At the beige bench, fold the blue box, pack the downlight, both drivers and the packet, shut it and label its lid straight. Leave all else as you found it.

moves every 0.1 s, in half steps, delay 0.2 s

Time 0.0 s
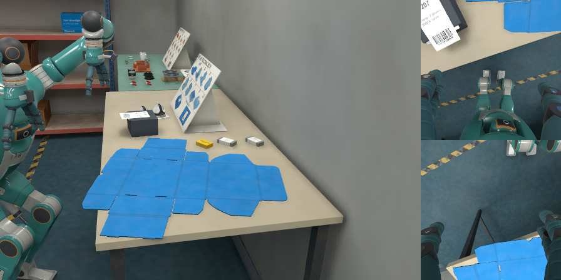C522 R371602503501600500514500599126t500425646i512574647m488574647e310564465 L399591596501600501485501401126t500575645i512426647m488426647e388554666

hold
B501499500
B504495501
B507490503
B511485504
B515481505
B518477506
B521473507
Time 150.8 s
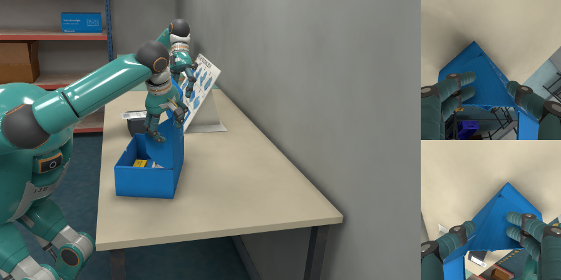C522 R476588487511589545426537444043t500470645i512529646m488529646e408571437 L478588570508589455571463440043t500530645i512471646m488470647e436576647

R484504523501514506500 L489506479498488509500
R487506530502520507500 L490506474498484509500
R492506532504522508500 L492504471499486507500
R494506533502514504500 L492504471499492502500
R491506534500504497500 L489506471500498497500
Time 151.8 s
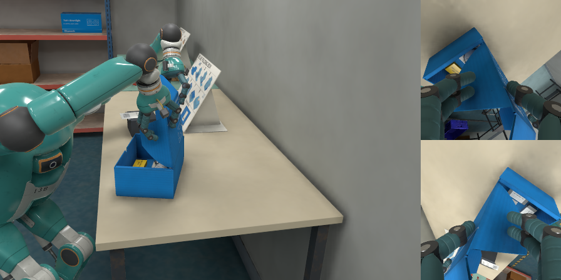C522 R468592498517588544418537457044t500469645i512530647m488530647e404572430 L471593561512588455577463448043t500531645i512471646m488470646e436576648

R469530504499500492500m500499500 L469532501501500493500
R470534502499500492500e475506473 L472534501499500492500
R473536502499498489500 L473536502500500490500
R477538500499500489500t500501501 L478536503501500488500t500500501
R477530500497496490500 L483534502503504490500
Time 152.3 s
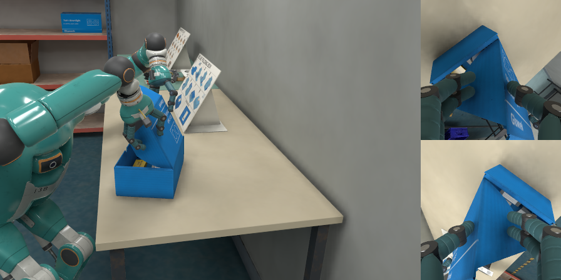C522 R459600498524587543421543456045t500468645i512530647m488530647e396575421 L463601561519587454574457449043t500531645i512471646m488470646e428578654

R462484496495476493500m500499499 L499522502515524491500
R449432493489454494500 L516508502527548491500m500502500
R456398504486440486500 L522500502533558493500m500501500
R470392525484434478500 L522500502536560493500e560488450
R470420561488436480500t500500499 L522500502538560494500t500499500m500499500
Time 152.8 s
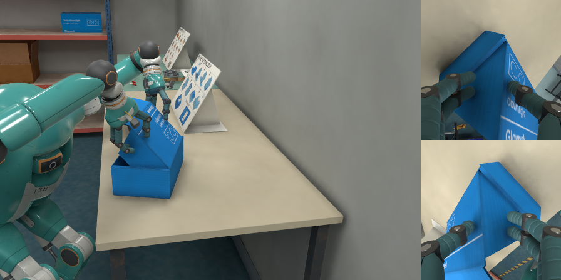C522 R449595498522587544438547437044t500469646i512530647m488529646e393573420 L462607562518591462555459427044t500532646i512471646m488471647e433578650

R466452592491440485500 L519500502535556494500
R468472612495448491500e549470574 L512502501521534496500
R473484621497460495500m500495500 L503502500508512499500
R484496624498476496500m500493500
R495506629m500487499 Lm500505499
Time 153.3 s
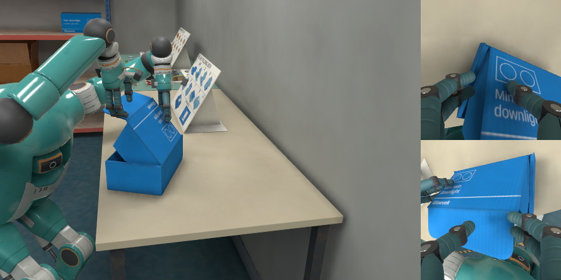C522 R439578521509589544491545411049t500469645i512530647m488540647e405563438 L466606563509598483516481403045t500530646i512470646m488466647e443576640

R504512625501498498500m500494499 Lt500500499i500501500
R502510614m500498500 Lm500506499
R500508571 L500500500m500506499
Lt500499500m500503500
Rm500501500 Lt500495500i500503500m500503500
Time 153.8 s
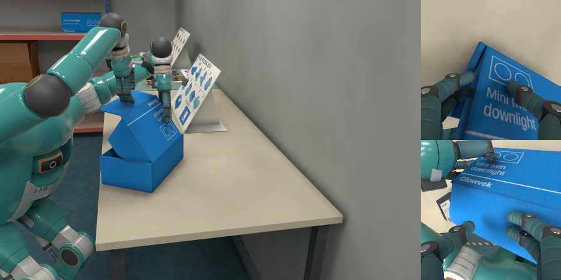C522 R439580551508589544496544410043t500469645i512530647m488527646e413559461 L466606563509598483515481403045t500531645i512470646m488468647e443576640

Lt500493499i500505499m500505499
Rm500503501 Lm500505499
Li500503500
R499504502500510500500m500503501 L512498504494510498500t500499500i500499501m500503500
R493514505500526500500m500504501 L536494513482526496500t500508501i500490501m500495500
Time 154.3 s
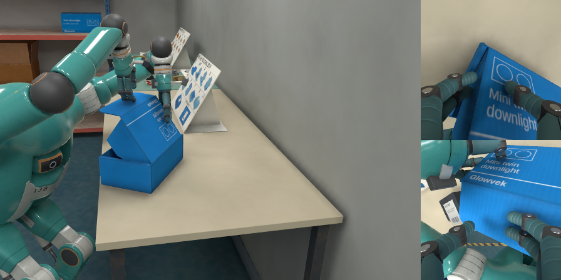C522 R439580551508589545496545411043t500469645i512530647m488528646e413560461 L466606563509598482516481403039t500528645i512475646m488468647e443576640

R490520510500532500500 L547496514472542493500t500520501i500480501m500486500
R489522511501528498500e487482494 L544506509463556492500t500522500i500479500m500483500
R487520510501520498500 L537512501459562491500
R485520509 L535514497460564489500
R485520509 L531516489460564489500
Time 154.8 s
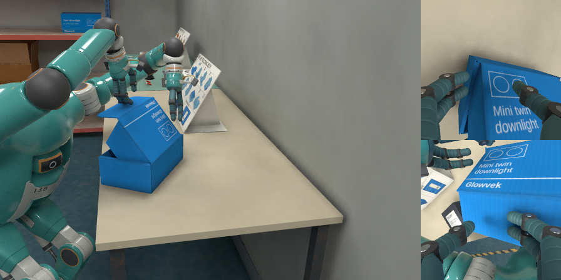C522 R436585553519589542476546414044t500469645i512529647m488531647e410556459 L476607564501589455475456414076t500547646i512454647m488454647e436579649

R485520509m500499499 L527520475460562489500
R487522507i500501500 L512520459470548489500i500499500
R488522506 L491516440486526492500e529504477
R489516504 L474512429497510495500e528500474
R494510501502500501500 L470512425501504496500e529502472
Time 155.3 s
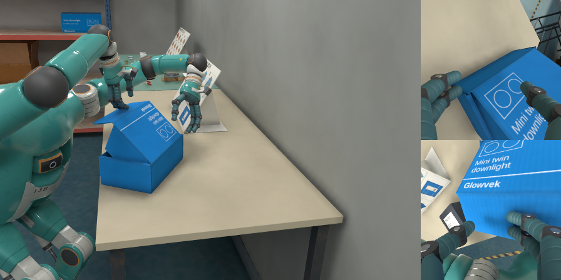C522 R433589555519589541475545414043t500469645i512529646m488530646e411556459 L480611557482574435438440449081t500550645i512452647m488452647e441582646

R500504500 L473516428502502497500e529500469
Ri500503500 L474514426500502497500
Ri500503501 L479510443500502497500
Ri500504501 L490504474
hold
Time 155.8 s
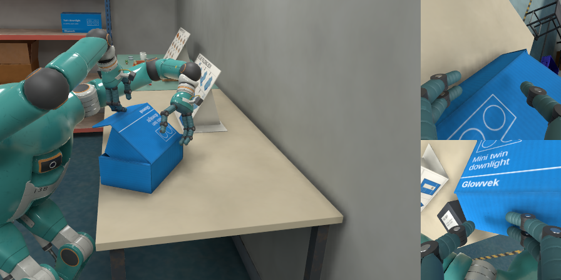C522 R432591555519589542474546415043t500469645i512528646m488530646e411557459 L473614537481575436434442451081t500550645i512451647m488452647e449583637

Ri500504501
Ri500504501
hold
Ri500505501 L498502499500502500500
L492504497502504497500
R501504498 L486506492505506494500
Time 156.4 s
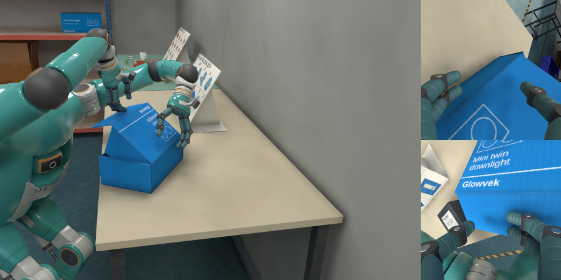C522 R432591556519589542475546415043t500469645i512529646m488530646e411557459 L472615535482575436434443452081t500550645i512451647m488452647e449583637

R505518497498500499500 L483506486506506492500
R511534496498502496500 L483506486506506492500
R515540494497504490500i500506502 L491504493
R515538494497506488500
R512526497i500507502
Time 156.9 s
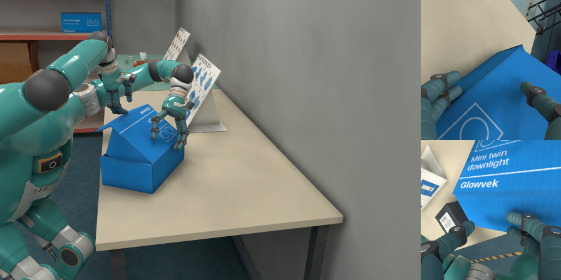C522 R433596555523589540475546415043t500469645i512528646m488530646e411558458 L469616533483579441428449453082t500550645i512451647m488450646e450582635

R510512497498502496500i500508502
R507506498
Ri500509502 Lm500503500
hold
R508508496i500509502 L497504500499502502500m500504500
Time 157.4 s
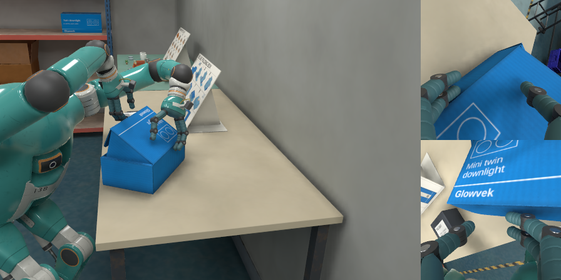C522 R434599555527588539475545415043t500469645i512528646m488530646e411558458 L469616533483579441428449453082t500550645i512451647m488449646e450582635

R512512494 L497504500497504500500
R515514494i500510502 L497502500498506499500m500504501
R514514496 L497502500498504499500m500504501
R511512496i500510502 L497502500499502502500m500505501
hold
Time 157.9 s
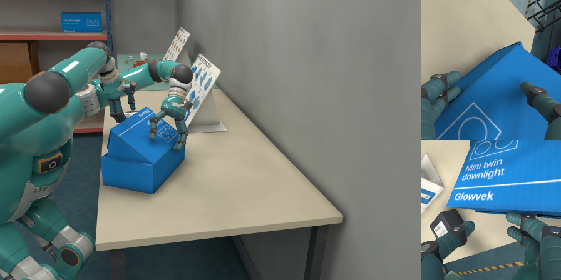C522 R436601554527588539475545415044t500469645i512530647m488530646e412559458 L469616533483578440425450456082t500550645i512451647m488449646e450583635

L497504500m500506501
hold
Lm500506500
R504504498 L496504499500500500500m500507500
R501512498i500507501 L493506499504508495500
R497524500 L489506501507514488500
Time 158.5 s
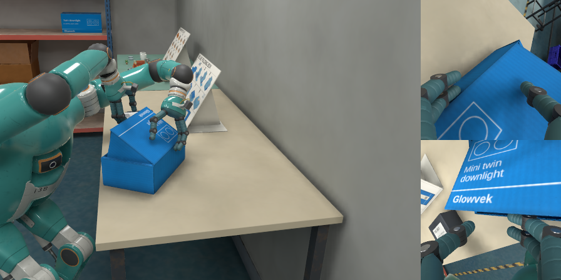C522 R436601554527588539475545415044t500469645i512531647m488530646e412560458 L469616533483578440425450457082t500550645i512451647m488450647e450583635

R493530499500502497500 L489508501507516485500
R489534501i500504500 L489508501507518488500
R489538504 L489510501510520487500m500506501
R490538503i500502499e504506501 L489512501512518484500
R493526499 L492510501510512490500t500500501
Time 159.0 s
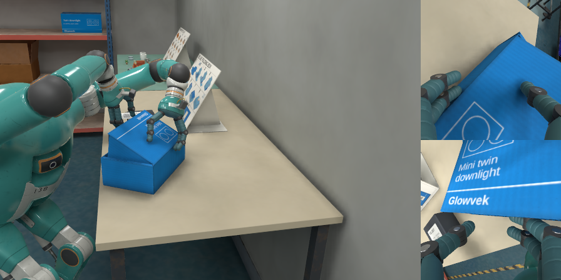C522 R434608555528588538474546415046t500469645i512533648m488530646e413562458 L467617533485583447415462465082t500550645i512451647m488451646e452582633

Ri500501500 L493506502505506497500m500505500
Ri500500501
Ri500500501
Ri500499500 L496508502
R498502496 L498508499507504498500
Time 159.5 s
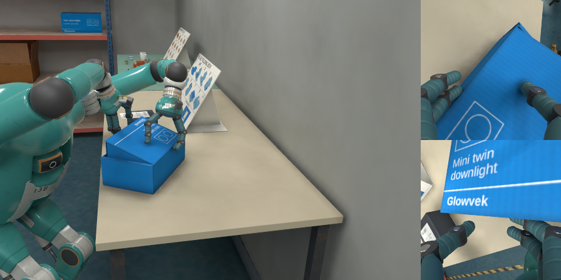C522 R432613555528588538474545415045t500469645i512533647m488530646e414562458 L466618533486586452410468469081t500550646i512451647m488452647e453581631

R491500495i500498499 L501510496512508494500m500504500
R484488498500500500500 L501512496515508491500t500499500
R480470502i500498499 L501512496515506491500
R493450499501498506500i500499500 L501510496513504493500m500501500
R513440490503496510500 L501508496515502494500t500497500m500498500
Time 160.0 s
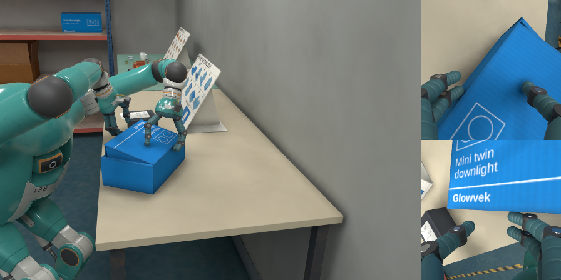C522 R429609555528588538474545415044t500469645i512530646m488530646e413560458 L467619532488591461408475471082t500552646i512451647m488455647e455581627

R540468475503494510500 L501508496515502494500m500497500
R556504465502494507500 L500508497512502494500t500496500m500497500
R549538470502496507500 L501508498508502496500
R530556481 Lt500496500m500498500
R515548491
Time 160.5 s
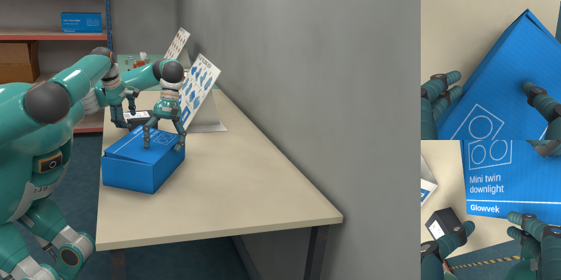C522 R438606549519589541474545415044t500469645i512530647m488530646e414566452 L467620532490595470406481471082t500551645i512451647m488452647e458579621

R504532498e502510494 L503498502t500492500i500504500m500504500
R500524500e500502497 L510472503496500499500t500487500i500512500m500511500
R500522500500500500500 L518444504494500501500i500512500m500511500
Rm500501501 L513458503497500500500t500493500i500512500m500511500
R500506500 Lt500489500i500512500m500512500
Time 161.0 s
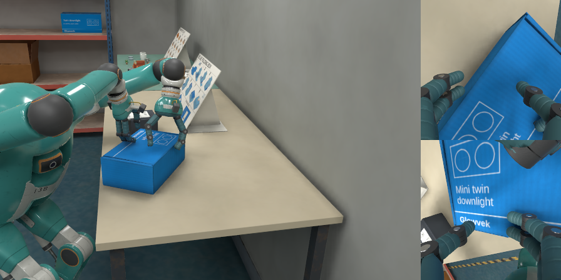C522 R440615548519589542474545415043t500469645i512530647m488529646e415570450 L469613533490594468406480471061t500539645i512462647m488461647e457578621

L500498500t500489500i500512500m500512500
Lt500496500i500501500m500503500
Rm500502501 L500500500t500496499i500504499m500504499
Lt500498500i500502500
Lt500498500i500502500
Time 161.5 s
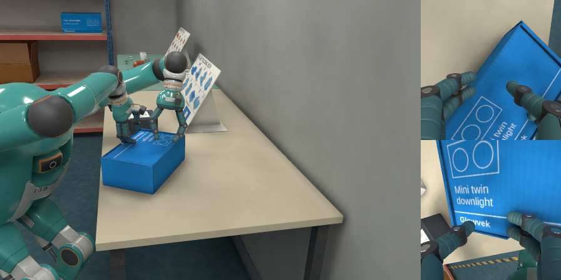C522 R440616548519589542474545415043t500469645i512530647m488529646e415570450 L469612533490594468406480471042t500530645i512471647m488471647e457578621

Lt500494499i500504499m500505499
Lt500498500i500502500m500502500
R500498497 L502498504t500498500i500502500
R496472476497500500500 L507482533507500498500t500500501m500500501e488486516
R492446445496500502500m500502500 L514464570514500496500t500498500i500502500m500502500e479480527
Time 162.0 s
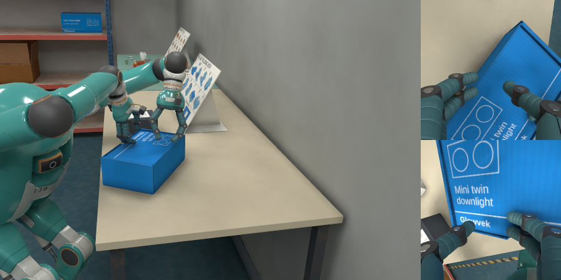C522 R440615547519589541474545415043t500469645i512530647m488529647e415570450 L469612533490594468406480471033t500526645i512475646m488475646e457578621

R486452415492500504500m500500499 L521466596518500494500t500500501i500500501m500501500e473488540
R481478391488500506500 L524482608522500494500e471492543
R482494384488500506500 L525490614523500493500t500501500
R480496380488500506500 L527492615525500491500
R480496380487500507500 L525492617526500493500
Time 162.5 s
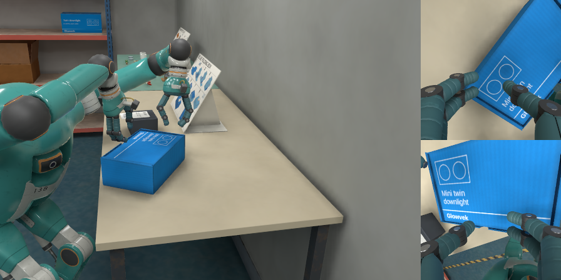C522 R436607524516592534473538412044t500469645i512530647m488530646e404568434 L475606559495599484406490469033t500525646i512475647m488476646e450575632

R480496383487500507500 L523492610525500494500
R480498383488500506500e433508440 L515494568515500497500
R480496380488500506500e429508444 L506498525
R480496380487500507500e430506453
R480498383487500507500
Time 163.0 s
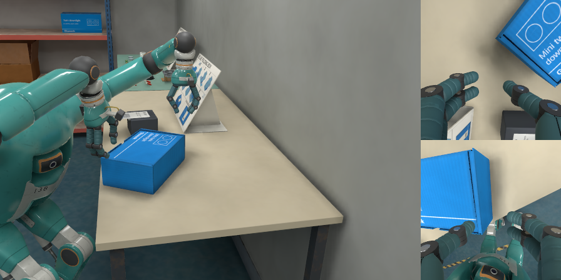C522 R430606491511596524471526408044t500469645i512530647m488530646e386571416 L479604581500600499405499468033t500526645i512475647m488476646e444576639

R481496386488500506500
R480496383488500506500
R480496380485500506500
R480496380485500506500
R480496383488500506500e444506484
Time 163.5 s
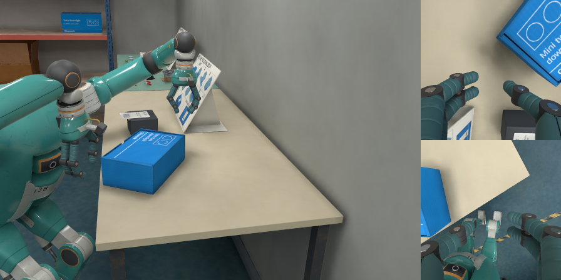C522 R425605458506599513470514406044t500469645i512530647m488530646e368575406 L479604581500600500405500468033t500526645i512475647m488476646e444576639

R480496383488500506500e447500489
R480496383486500504500
R482496390488500506500
R488498427491500505500
R497500475
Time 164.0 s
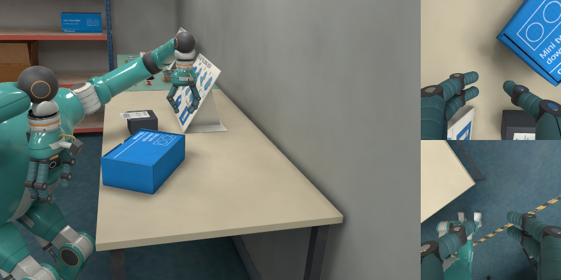C522 R419604426501600502470502405044t500469645i512530647m488530646e354576402 L479604581500600500405500468033t500526645i512475647m488476646e444576639

hold
R500500503
B499500500
B492497498
B478493494
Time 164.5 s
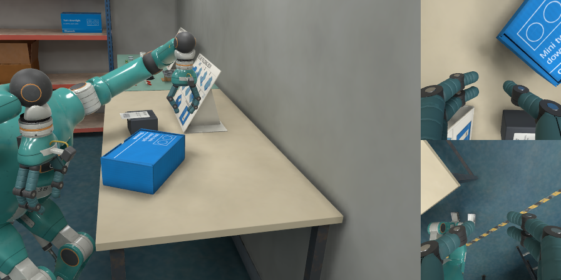C522 R418604422500600500470500405044t500469645i512530647m488530646e354577402 L479604581499600500405499468033t500526645i512475647m488476646e444576639

B466489490
B461488489
B465489490
B479494494
L506504499500500500500
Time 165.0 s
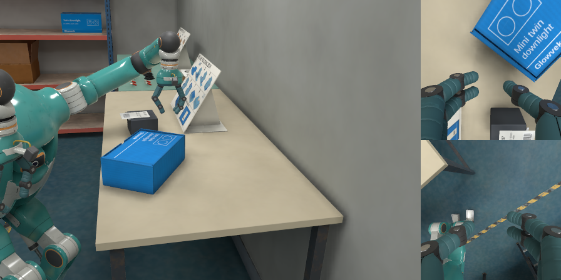C522 R395604421500600500466500406044t500469645i512530647m488530646e332577403 L461603577500600500404500471033t500526645i512475647m488476646e430576637

hold
hold
hold
L497498500
hold
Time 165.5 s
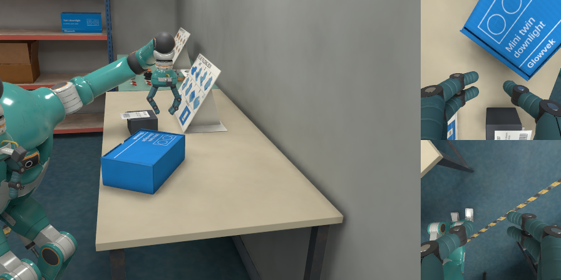C522 R395604421500600500466500406044t500469645i512530647m488530646e330577403 L462604577500600500404500471033t500526645i512475647m488476646e429576637

hold
R500496500 L500496500
R499484502e507500498 L497484500e507500498
R499470502e510492497 L497468500e509494495
R498458499e507478501 L500458500e508484493
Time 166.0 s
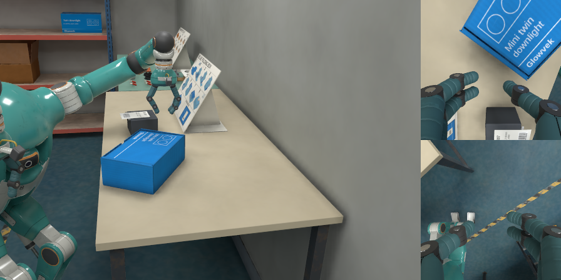C522 R395602421500600500466500406044t500469645i512530647m488530646e331577403 L462602577500600500404500471033t500526645i512475647m488476646e430576637

R500454500498500499500e506470502 L500454500e505476494
R500454500e500462503 L500454500498500499500e501466496
R500458500e498458503 L500458500e496460499
R500460500e498458503 L500460500e496460499
R500462500e498460503 L500462500e497460498
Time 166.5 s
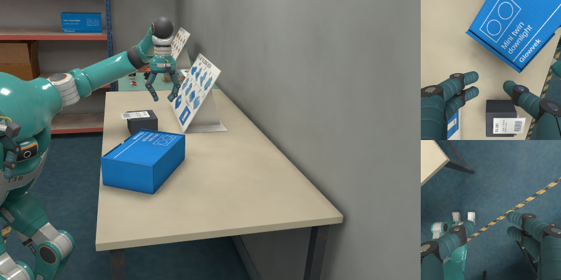C522 R395590421501600499466500406044t500469645i512530647m488530646e332568404 L462590578501600499404500471033t500526645i512475647m488476646e430568635

R500460500e498460503 L500460500e496460499
R500462500e498464503 L500464500e496460499
R500466500e498466503 L500466500501500498500e496462499
R500468500e498466503 L500466500e498466499
R500464500e499464502 L500464500500500500500e498464499
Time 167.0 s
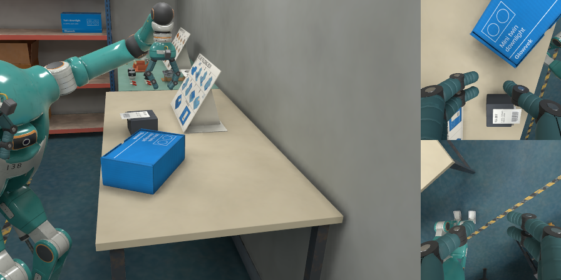C522 R395579421501600499466500406044t500469645i512530647m488530646e332557405 L462579578501600499404501471033t500526645i512475647m488476646e429557635

R500470500e495462503 L503472500e494460501
R501486498502500501500e496472502 L503486500500500503500e493468502
R503502500 L500500500e500490500
hold
hold
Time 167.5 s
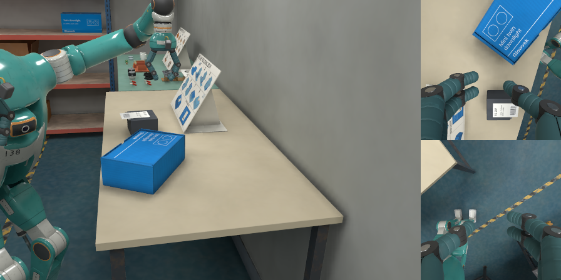C522 R395574421500600500466500406044t500469645i512530647m488530646e331549406 L462574578500600500404499471033t500526645i512475647m488476646e429549635

L500496500
L500496500
R501502518
R503514564e513490506
R507526605e525492507
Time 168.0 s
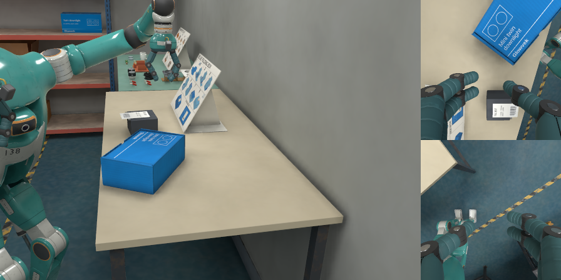C522 R395575423500600500466500406044t500469645i512530647m488530646e331549406 L462574577500600500404500471033t500526645i512475647m488476646e429550635

R506528619500498500500e539498508
R506530619t500505500i500495500m500496500e551498512
R506530619503496500500
R506530619504492498500m500496500
R507528617505486497500m500499500
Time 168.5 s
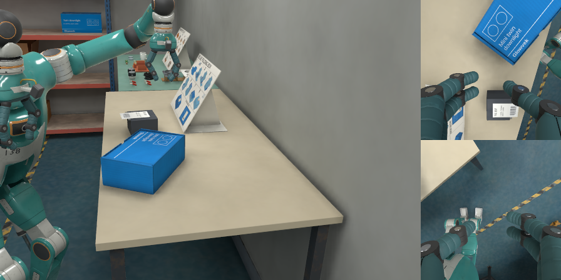C522 R397583457500600500469500405036t500473645i512526647m488527646e343548409 L462574577500600500404500471033t500526645i512475647m488476646e429550635

R509530619507478498500t500506499i500495499m500496500
R508530616511466496500t500501500i500499500m500500501e573508537
R508530616513452493500t500499500m500499500e569510539
R510528617514438488500
R510528617515426484500m500499500
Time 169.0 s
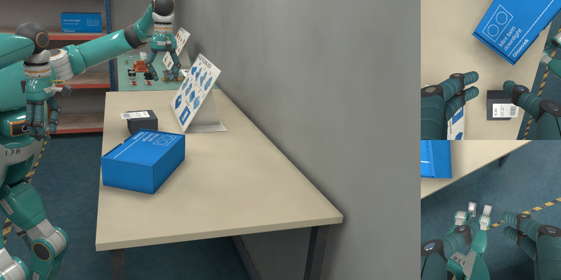C522 R399591486503600507495507400032t500476645i512523646m488525647e363550418 L462574577500600500404500471033t500526645i512475647m488476646e429550635

R511530615515418481500i500501500
R513528617512412479500
R514528615507408475500e567530570
R517528615503404474500e564526581
R518526616498402473500e561522591
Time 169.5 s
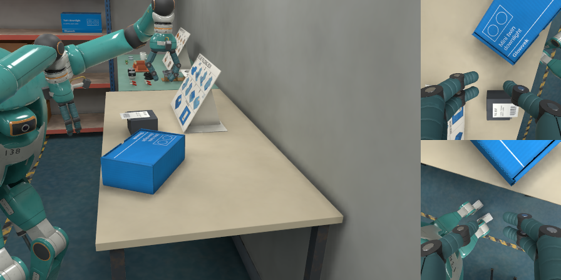C522 R403599518509597522568510428033t500474645i512524647m488524647e383559435 L462574577500600500404500471033t500526645i512475647m488476646e429550635

R520524617495402473500e555516602
R520526617493406474500e547514608
R518526616494412475500e536510607
R514528615497420475500
R511530615504428472500
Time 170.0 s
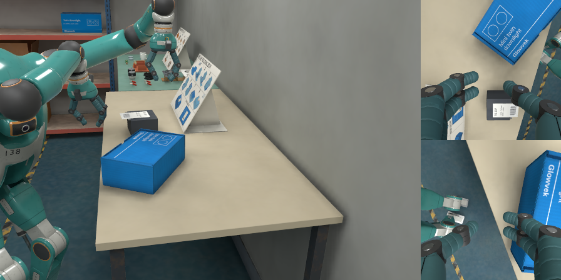C522 R408606551510596525599487509033t500474645i512525647m488524647e397564463 L462574577500600500404500471033t500526645i512475647m488476646e429550635

R504530615513442470500
R497532614525454469500
R492534611536468467500
R488536610546478467500
R480536609554488466500
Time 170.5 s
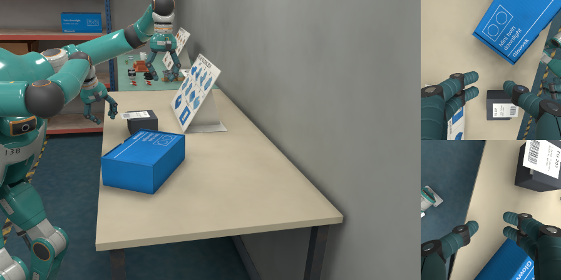C522 R408616586521584550572452549033t500474645i512525647m488524647e400572482 L462574577500600500404500471033t500526645i512475647m488476646e429550635

R479538611560494469500
R488538610562498473500e464648536
R496530589552500480500
R499516547529502489500
R501504511
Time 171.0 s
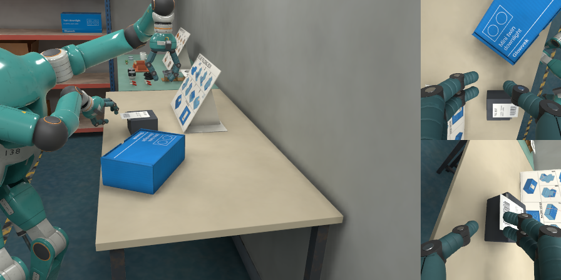C522 R405624613534546582555420523033t500474645i512525647m488524647e393603491 L462574577500600500404500471033t500526645i512475647m488476646e429550635

hold
hold
hold
hold
R501502498
hold
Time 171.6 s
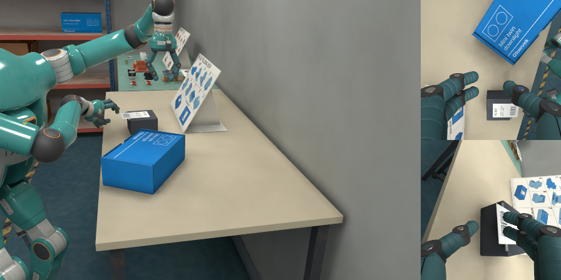C522 R406624614535543583554418519033t500474645i512525647m488524647e392606492 L462574577500600500404500471033t500526645i512475647m488476646e429550635

hold
R501500498
hold
Rt500502500i500498500m500498500
R511502506
R524506514t500501500
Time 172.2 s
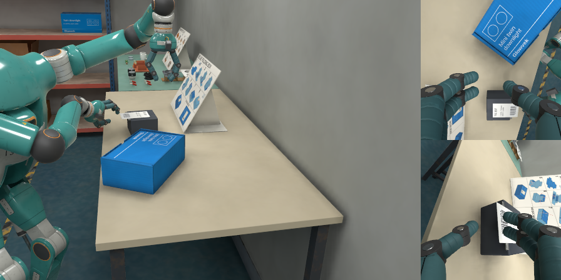C522 R406625614535543583554418519033t500474645i512525647m488524647e392606491 L462574577500600500404500471033t500526645i512475647m488476646e429550635

R530506521t500501500i500498500m500498500
R530504523
R530500523t500504500i500495500m500495500
R531500522m500495500
R520498516t500504500i500495500m500495500
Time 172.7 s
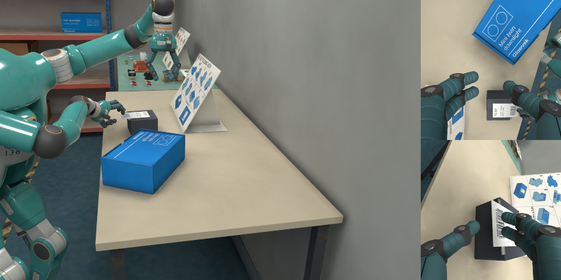C522 R413626618535543583554418519028t500476645i512522646m488521647e393603496 L462574577500600500404500471033t500526645i512475647m488476646e429550635

R508496506t500504500i500495500m500496500
R502492501t500504500
R500492500t500499500i500499500m500499500
Rt500503499i500497499m500496499
R500498500t500499500i500499500m500499500
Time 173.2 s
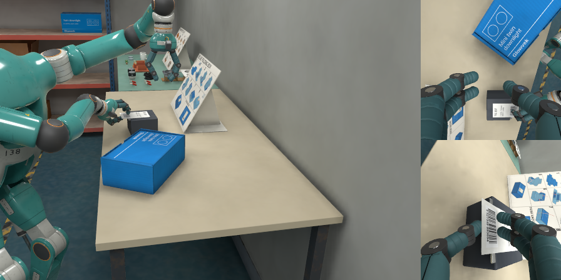C522 R416624621535543583554418519016t500483645i512515646m488515647e393601498 L462574577500600500404500471033t500526645i512475647m488476646e429550635

Rt500503499i500498499m500497499
Rt500503501i500496501m500496501
Rm500496500
Rt500503501i500496500m500496500
Rt500504500i500494500m500495500
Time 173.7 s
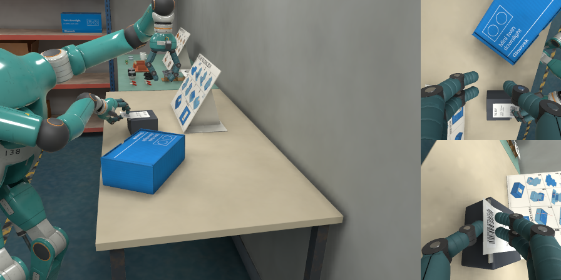C522 R416624621535543583554418519010t500485645i512512647m488512647e393601498 L462574577500600500404500471033t500526645i512475647m488476646e429550635

Rt500505500i500494500m500495500
Rt500505500i500495500m500495500
Rt500505500m500499500
Rt500505500
Rt500503499i500497499m500495498
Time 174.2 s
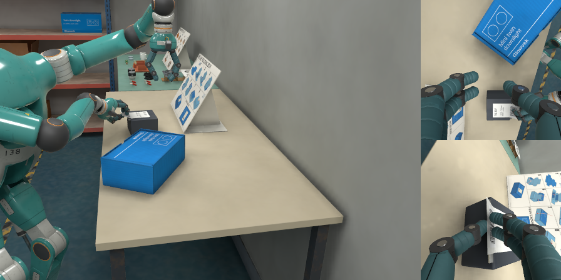C522 R416624621535543583554418519000t500490646i512505647m488508648e393601498 L462574577500600500404500471033t500526645i512475647m488476646e429550635

Rt500505497i500494497m500492497
Rt500508496i500492496m500490496
Rt500508496
hold
hold
